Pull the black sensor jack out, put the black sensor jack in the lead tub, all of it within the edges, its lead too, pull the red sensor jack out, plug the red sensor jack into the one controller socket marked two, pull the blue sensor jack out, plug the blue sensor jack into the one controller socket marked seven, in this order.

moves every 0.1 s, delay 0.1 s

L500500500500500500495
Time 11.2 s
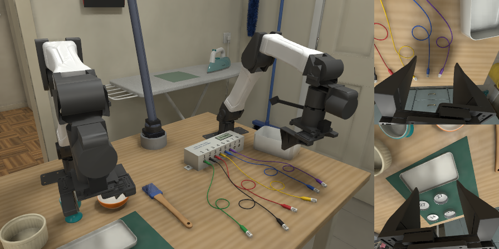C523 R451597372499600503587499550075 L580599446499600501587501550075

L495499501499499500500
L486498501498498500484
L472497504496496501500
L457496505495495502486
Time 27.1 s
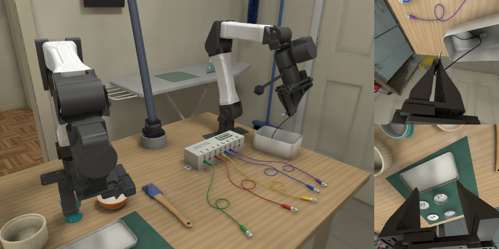C523 R451597372499600503587499550075 L585583469539589477477533591007

L494536511510512506500
L494535513508514505500
L493534515507517504500
L494532516507518503500
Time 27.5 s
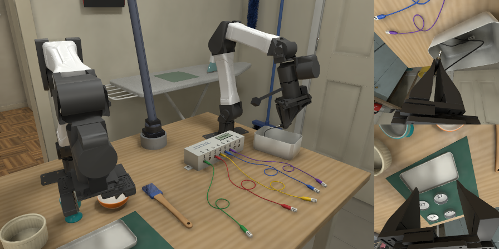C523 R451597372499600503587499550075 L582598474529594483494519598007

L496531516507519502500
L497530516506519502500
L497530514505518502500
L498530512505516501500
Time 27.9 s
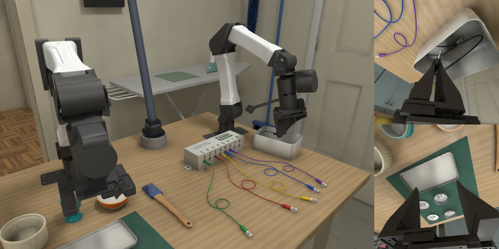C523 R451597372499600503587499550075 L581609480523596485519511598007

L500529508504514500500
L501528505504512500500
L501525503503510500500
L500521503502508500500
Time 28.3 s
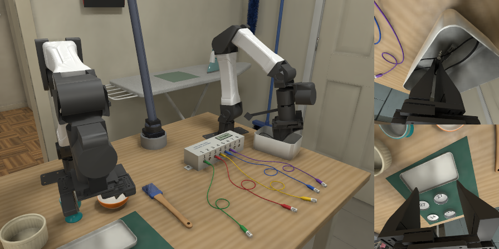C523 R451597372499600503587499550075 L581619482521597486535506593007

L499513502
hold
L499508502
hold
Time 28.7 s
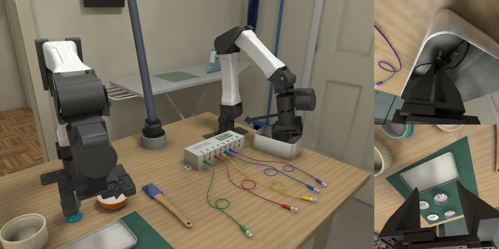C523 R451597372499600503587499550075 L581620482521597485538506592007

L498508502501501501500
hold
hold
hold
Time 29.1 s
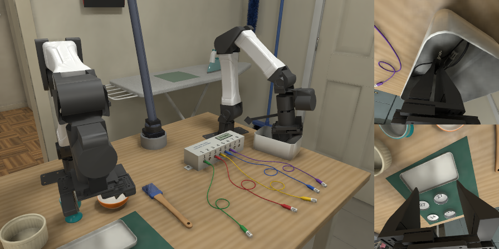C523 R451597372499600503587499550075 L581620482521597485539506592007

hold
hold
hold
hold
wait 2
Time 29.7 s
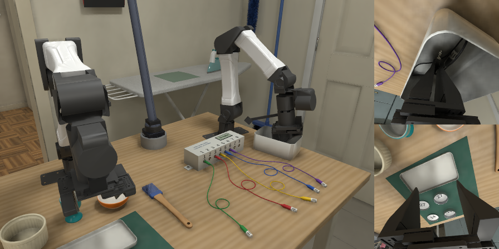C523 R451597372499600503587499550075 L582620482521596485539506592007

hold
hold
hold
hold
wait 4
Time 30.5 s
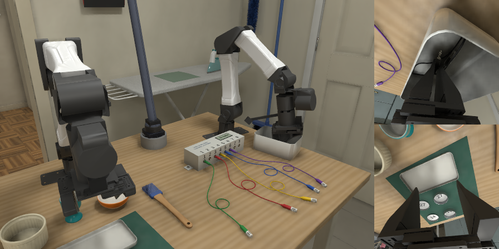C523 R451597372499600503587499550075 L582620482522596485539506592007

hold
hold
hold
hold
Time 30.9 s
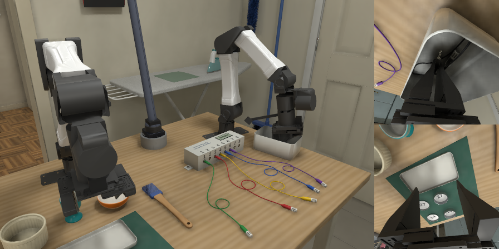C523 R451597372499600503587499550075 L582620482522596485539506592007

hold
hold
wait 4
L497508503
L497508503502501502513
